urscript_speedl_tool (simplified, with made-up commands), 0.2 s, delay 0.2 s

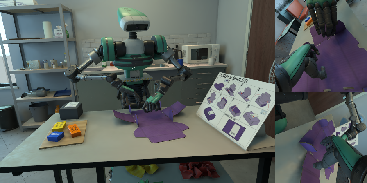R -61 385 1117, 11 90 -42, 96 1 29, 79, tips 15 0 125, 21 93 125, 4 95 125, -12 93 122, -27 90 109. L 71 425 1069, 0 100 0, 91 0 41, 29, tips 16 -16 107, 16 -78 107, 7 -43 74, -10 -40 66, -21 -39 60. Base. Camera 456, -1 25 97, 100 5 0

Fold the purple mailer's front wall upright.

right: speedl(in_tool([0.007, 0.000, 0.022, 0.05, -0.43, -0.17]), a=5)
right: rq_move(82)
right: set_thumb([0.000, 0.009, -0.001])
right: set_index([0.000, -0.016, 0.000])
right: set_middle([0.000, -0.016, 0.000])
right: set_ring([0.000, -0.013, 0.000])
right: set_little([0.000, -0.012, 0.004])
left: speedl(in_tool([0.000, 0.000, 0.000, 0.00, 0.00, 0.00]), a=5)
left: rq_move(177)
left: set_thumb([0.000, 0.000, 0.000])
left: set_index([0.000, 0.000, 0.000])
left: set_middle([0.000, 0.000, 0.000])
left: set_ring([0.000, 0.000, 0.000])
left: set_little([0.000, 0.000, 0.000])
set_base([0.000, 0.000, 0.00])
